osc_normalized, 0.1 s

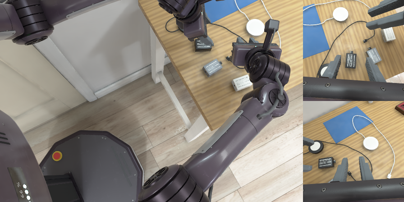R 699 99 115, 35 60 -72, 87 -50 0, 24. L 621 179 115, 45 -21 -87, -43 -90 0, 54. Camera 310 -92 860, 10 21 -97, 88 -47 -1

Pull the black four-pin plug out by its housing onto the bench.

done
